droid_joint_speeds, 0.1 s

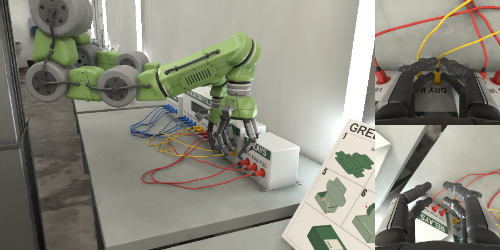R joints 24 -15 89 39 120 148 -36, 471 -370 146, 0 0 -100, -67 74 0, 22, tips 18 -19 147, 18 19 146, -18 20 147, -18 -19 147. L joints -34 29 44 19 36 -112 -20, 549 -120 53, 1 0 -100, 1 100 0, 3, tips 18 12 144, 18 -8 144, -18 -13 145, -18 14 145. Torso joints 754. Base. Camera 68 -1069 454, 34 89 -29, 93 -36 0

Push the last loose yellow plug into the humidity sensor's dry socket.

[0.00, 0.00, 0.00, 0.00, 0.00, 0.00, 0.00, 0.83, 0.000, 0.000, 0.000, 0.000, 0.000, 0.000, 0.000, 0.000, 0.000, 0.000, 0.000, 0.000, -0.01, -0.06, 0.11, 0.00, 0.04, -0.07, 0.05, 0.61, 0.000, 0.011, 0.003, 0.000, 0.000, 0.000, 0.000, -0.015, -0.003, 0.000, 0.016, -0.002, 0.000, 0.000, 0.000, 0.00]
